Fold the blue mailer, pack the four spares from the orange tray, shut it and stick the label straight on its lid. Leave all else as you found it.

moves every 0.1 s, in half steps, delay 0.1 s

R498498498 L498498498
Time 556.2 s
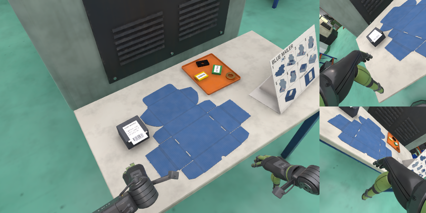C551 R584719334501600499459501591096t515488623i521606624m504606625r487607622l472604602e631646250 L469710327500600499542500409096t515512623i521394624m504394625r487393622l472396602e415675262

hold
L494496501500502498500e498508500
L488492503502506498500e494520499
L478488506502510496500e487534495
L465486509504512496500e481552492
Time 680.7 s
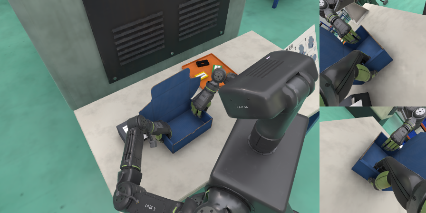C551 R536740425500600500423500436003t516538622i521557623m501555625r488555622l473555610e616705408 L487742391500600500412500452003t516460624i523441625m503443624r488444620l473444608e462692308

Rt501507497i500497499m501496498r500499500 Lt500493498i499505499m500503499r500501500
Rt499499500i500501500m497500500r500501500l500501500 Lt500501500i500499500m500499500r500499500l500499500
Rt499497500i500503500m499503500r500503500l500504500 Lt500503500i501497500m500497500r500497500l500496500
Rt500495500i500505500m499504499r500504500l500506500 Lt500505500i501495500m500495500r500496500l500494500
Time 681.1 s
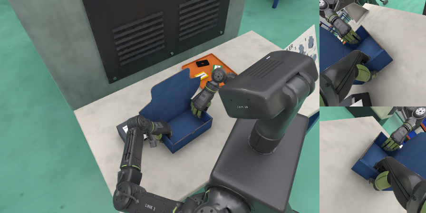C551 R536740426500600500423500436006t516536622i521558624m501557626r487556622l473556610e616705408 L487742391500600500412500452007t516462624i522439626m503441624r488443621l473443608e462692308

Rt499487501i500515501m499515500r499517500l500512500 Lt500516500i500488500m500487501r500489500l500490501
Rm500516499r500514500 Lt499514500i500487499m500488501r500489501l500490501
Rt499492502i500507502m502510500r500509500l501508500 Lt499510500i498494499m500494500r500491501l500490500
Ri500499501m502502500l500506500 Li498501500m501500500
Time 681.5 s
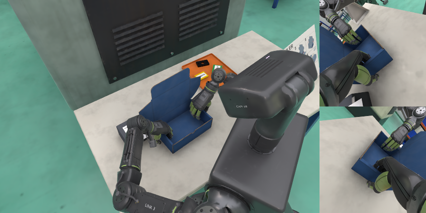C551 R536740426500600500422500437032t515525623i521572625m501572625r487571622l473568610e616706408 L487742391500600500412500452033t515475624i523427625m503429625r488432621l473432609e461692307

Rm502498500
L502492498
Rm501499500 L502458498e486478503
L500420498
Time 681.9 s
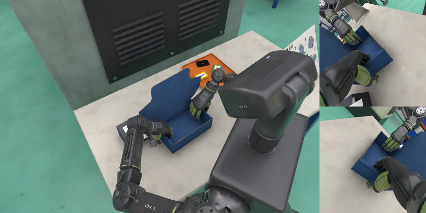C551 R536740426500600500422500437032t515523625i521570625m503571625r487571622l473572610e616706408 L487741391500600500412500452033t515477624i521430625m504430625r488430622l473427609e461692307

L500398496
R500496498 L495400490500498500500
R500486498 L473422470502486498500
R502476498 L447450451504472498500
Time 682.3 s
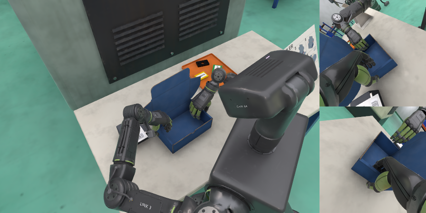C551 R536740426500600500422500437032t515523625i521570625m504571625r487571622l473572610e616705408 L486721390500600501413500450032t515477624i521430625m504430625r488429622l473427609e456684308

R500468496 L434470440504466498500
R500464496 L434480438504464498500
R502464498 L434484438506464497500e479496408
R502464498 L434486438506464495500
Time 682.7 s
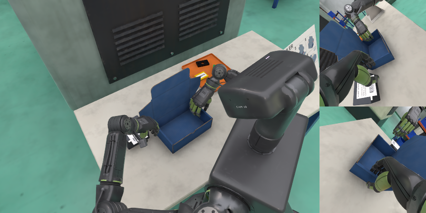C551 R536734426500600500422500437032t515523625i521570625m504571625r487571622l473572610e616704410 L474715379501600504426503432032t515477624i521430625m504430625r488429622l473427609e450683291

R502464498 L434484438506464495500
R502464498 L434486438504464498500
R500464496 L434484438504464498500
R500464496e491496513 L432484438504464498500
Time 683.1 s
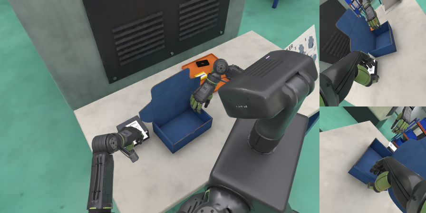C551 R536726426500600500422500437032t515523625i521570625m504571625r487571622l473572610e616702413 L458712365501600508450508414032t515477624i521430625m504430625r488429622l473427609e448682271

R499464494 L432484438506464497500
R499466488 L434484438506464497500
R496470480500502500500 L436484438504464498500
R494476475500504500500 L434484440504464498500
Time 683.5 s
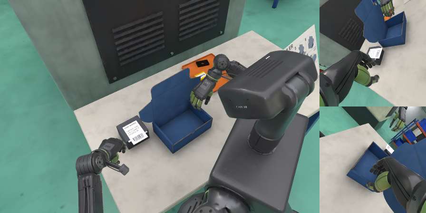C551 R536719424500600501422500437032t515523625i521570625m504571625r487571622l473572610e615701415 L443709352501599513476512404032t515477624i521430625m504430625r488429622l473427609e450680254

R493480471500506500500 L434484440506464497500
R493484469 L434484440506464497500e517474442
R493486469498504500500 L436486438504464498500e517472446
R491488471498506500500 L440484443504466500500e518476454
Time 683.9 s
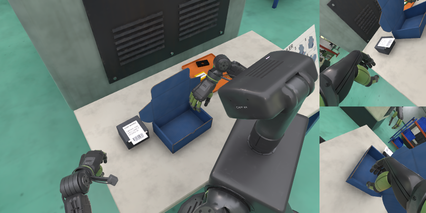C551 R534715418500600501420501440032t515523625i521570625m504571625r487571622l473572610e614701416 L429706340499599516503516401032t515477624i521430625m504430625r488429622l473427609e453675241

R494492480 L462490463502478500500
L489496487
R502498500
hold
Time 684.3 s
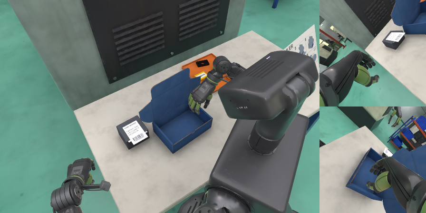C551 R533714415500600500419500442032t515523625i521570625m504571625r487571622l473572610e614701416 L422705334497598517516517403032t515477624i521430625m504430625r488429622l473427609e456672234

hold
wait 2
R502500500
hold
hold
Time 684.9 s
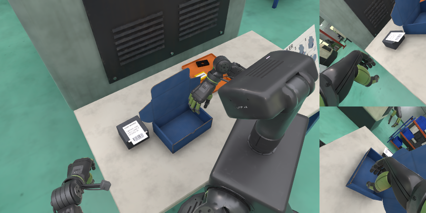C551 R533714415500600500419500442032t515523625i521570625m504571625r487571622l473572610e614701416 L422704334497599517515517403032t515477624i521430625m504430625r488429622l473427609e456672234

hold
Re489516493
Re470538479
Re453552470
R500498500502500500500e447552469
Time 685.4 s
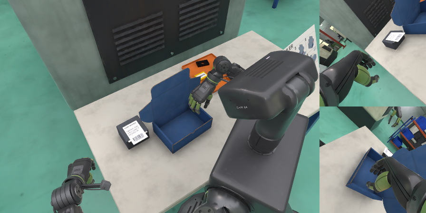C551 R533714415500600500419500442032t515523625i521570625m504571625r487571622l473572610e611705413 L422705334497599517515517403032t515477624i521430625m504430625r488429622l473427609e456672234

Re443548469
Re441542468
Re451532475
hold
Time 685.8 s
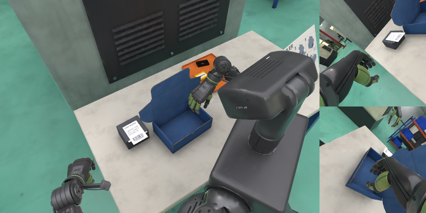C551 R533714415500600500419500442032t515523625i521570625m504571625r487571622l473572610e599715406 L422704334497599517515517403032t515477624i521430625m504430625r488429622l473427609e456672234

hold
hold
Ri500501500
Rt500496500i500506501m500502500r500499499
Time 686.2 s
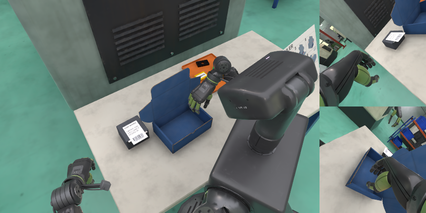C551 R533714415500600500419500442032t515523625i521570625m504571625r487571622l473572610e596717405 L422704334497599517515517403032t515477624i521430625m504430625r488429622l473427609e456672234

Rt500486502i501517502m501511502r501487493l501495498
Rt500474501i502524501m501523502r502473476l504478489
Rt501472499i502528498m502530500r503471456l506467470
Rt501478496i502519497m502525498r502483457l505473457
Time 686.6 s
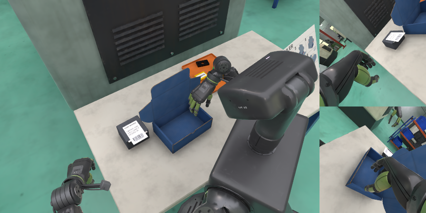C551 R533714415500600500419500442070t515504627i522591627m505587628r489549606l476557603e596717405 L422705334497599517515517403032t515477624i521430625m504430625r488429622l473427609e456672234

Rt500488497i501511497r501496470l501489464
Rl500499482
Rr500501496l500502494
R504498500500502500500t500508501i500496500m500495500r500501498l501501497
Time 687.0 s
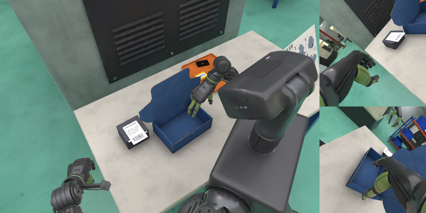C551 R533714415500600500419500442096t515488623i524603625m506606625r490540567l478538562e596717405 L422704334497599517515517403032t515477624i521430625m504430625r488429622l473427609e456672234

R513500511500514500500t500512501i500489500m500488500e522496494
R522500524500528500500t500515501m500488500r500500499e543490492
R527500530500536502500t500506500i500494499m500488500e555486489
R527502530500538502500t500505500m500495500e555484487
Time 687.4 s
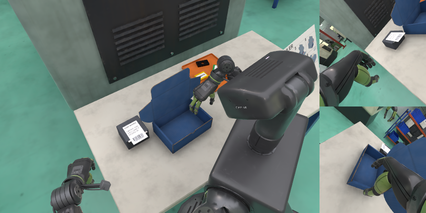C551 R536714418500600500411500454077t515501624i523592626m506595625r490540566l479539560e600716404 L422705334497599517515517403032t515477624i521430625m504430625r488429622l473427609e456672234

R527502530500536500500t500503500m500499500e553482487
R525502530500536500500t500512500i500495500m500497500r500500499l500500498e549482485
R525502530500538500500t500503500i501500500m500499500r499500500l500500499e547482483
R525500530500538500500t500509500i500496500m500494500r500500499l500500499e542482482
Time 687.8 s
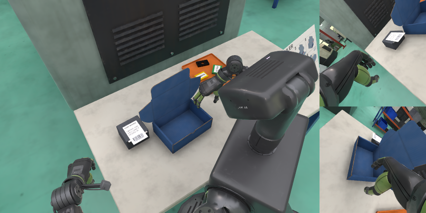C551 R541715424500600500403500476070t515506624i523591626m506591625r490540566l479539559e612712401 L422704334497599517515517403032t515477624i521430625m504430625r488429622l473427609e456672234

R527500530500536500500t500495500i500500499m500499500r500500501l500500501e530490479
R527502530500536500500t500495500i500499500m500501500
R525502530500538500500i500501500m500502500
R523500532500538500500
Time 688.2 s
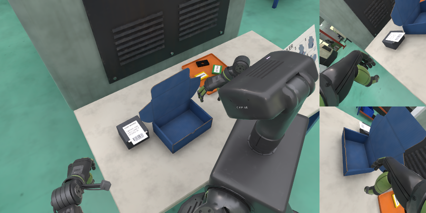C551 R547716432500600500400500508068t515506624i524589625m506589625r490540566l479539560e618710397 L422704334497599517515517403032t515477624i521430625m504430625r488429622l473427609e456672234

R523502534500536500500
R524504536500536500500
R522504540500536500500
R520504544502536500500
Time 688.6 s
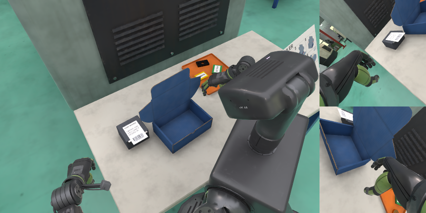C551 R551716438500600500405500531069t515505624i524589626m506589625r490540566l479539560e618712393 L422704334497599517515517403032t515477624i521430625m504430625r488429622l473427609e456672234

R515508555502538500500
R508512567500538500500
R500514580500534500500 L500498500
R493518593500532500500
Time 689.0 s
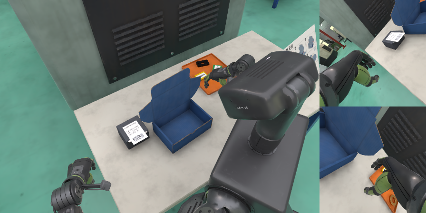C551 R554719452500600500419500559069t515505624i524589626m506589625r490540566l479539560e616713394 L422704334497599517515517403032t515477624i521430625m504430625r488429622l473427609e456672234

R487520600502528500500
R484520602502526500500
R482520602502526500500
R481520600502526500500
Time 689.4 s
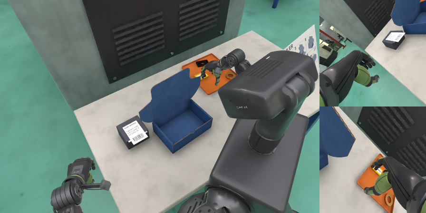C551 R551724474500600499433501575069t515505624i524589626m506589625r490540566l479539560e610712404 L422704334497599517515517403032t515477624i521430625m504430625r488429622l473427609e456672234

R483526598502522500500
R481532596502518502500e450490545
R480546588502512502500e448490539
R479554576502506500500
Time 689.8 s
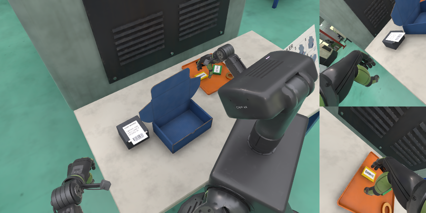C551 R547731495500600499446501584069t515505624i524589626m506589625r490540566l479539560e600709415 L422704334497599517515517403032t515477624i521430625m504430625r488429622l473427609e456672234

R486538548
hold
R500498500
hold
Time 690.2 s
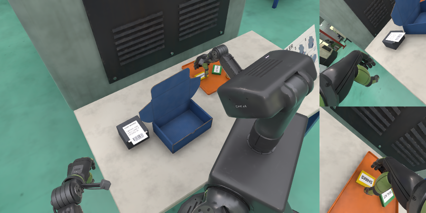C551 R545737504500600499447501585069t515505624i524589626m506589625r490540566l479539560e593707420 L422704334497599517515517403032t515477624i521430625m504430625r488429622l473427609e456672234

R502500498
R502520496
R501544494500502500500
R502548496
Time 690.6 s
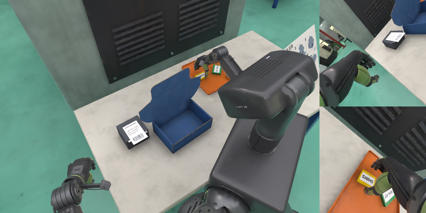C551 R545741503500600500447500585069t515505624i524589626m506589625r490540566l479539560e594707419 L422704334497599517515517403032t515477624i521430625m504430625r488429622l473427609e456672234

R502534498
R500516498
R502514496500500500500
hold
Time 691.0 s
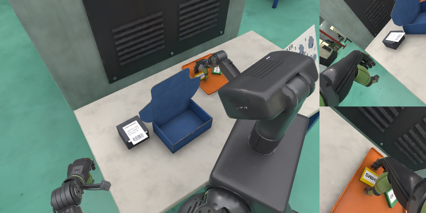C551 R545746503500600500448500585070t514504624i524589626m506589625r490540566l479539560e593709418 L422704334497599517515517403032t515477624i521430625m504430625r488429622l473427609e456672234

hold
R502504496t501506500i500496500m500495500
R502496496
R502494496t501506500i500496500
Rt500505500i500495500m500495500
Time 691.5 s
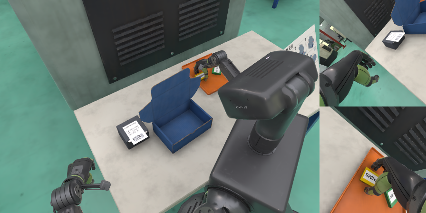C551 R545745503500600500448500585064t515507624i524586626m506586625r490540566l479539560e593709418 L422704334497599517515517403032t515477624i521430625m504430625r488429622l473427609e456672234

Rt500505500i500495500m500495500
Ri500495500m500495500
Rt500504500i500495500m500495500
Rt500504500i500495500m500495500
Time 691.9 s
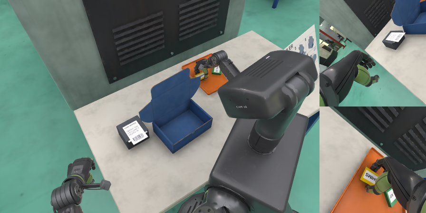C551 R545745503500600500448500585052t515513624i524581626m506580625r490540566l479539560e593709417 L422704334497599517515517403032t515477624i521430625m504430625r488429622l473427609e456672234

Rt500504500i500495500m500495500
Rt500499500i500495500m501500500
Rt500504500i500498500m500498500r500500499
Rt500512499i499496499m500495499r500500497l500500498
Rt501520497i499493499m499492498l501500497
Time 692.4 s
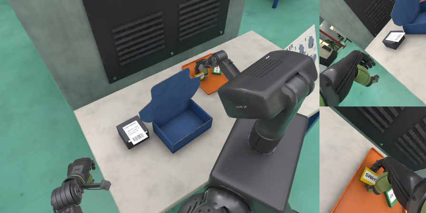C551 R545745503500600500448500585048t515513624i524576626m507577625r490540566l479539560e593709417 L422704334497599517515517403032t515477624i521430625m504430625r488429622l473427609e456672234

Rt501520497i499492499m500492498r500500497
R502492500t501520496i499490498m500490497r500500497l501501497
R502468498i499489498m500489497r500500497
R502442496r500500497l500500498
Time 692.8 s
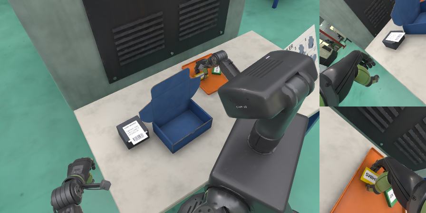C551 R545745503500600500448500585045t515516624i523576626m506576625r490540562l479539556e593709417 L422704334497599517515517403032t515477624i521430625m504430625r488429622l473427609e456672234

R506432479r500500497l500500498
R512436459500498500500
R520446432500494500500r500501497l500501498
R522456412500488500500
